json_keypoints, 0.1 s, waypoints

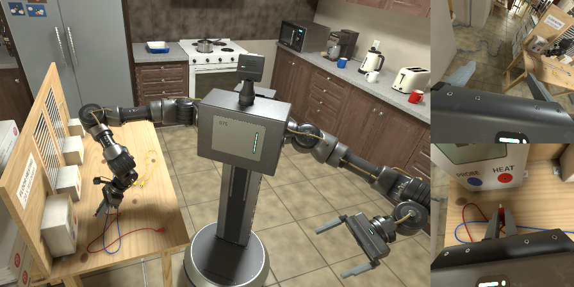R 461 -472 73, 47 -41 -78, -66 -75 0, 12. L 520 378 365, 48 -76 -44, -79 -59 17, 110. Base. Camera 1042 205 976, -79 -26 -56, -35 94 6
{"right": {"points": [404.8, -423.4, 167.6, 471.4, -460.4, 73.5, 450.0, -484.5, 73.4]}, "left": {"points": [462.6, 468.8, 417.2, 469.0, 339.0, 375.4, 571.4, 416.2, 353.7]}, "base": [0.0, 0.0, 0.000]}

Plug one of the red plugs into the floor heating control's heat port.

{"right": {"points": [433.3, -450.5, 157.0, 489.6, -499.7, 62.6, 474.6, -512.9, 62.6]}, "left": {"points": [462.7, 468.2, 418.2, 469.0, 338.4, 376.4, 571.4, 415.5, 354.7]}}
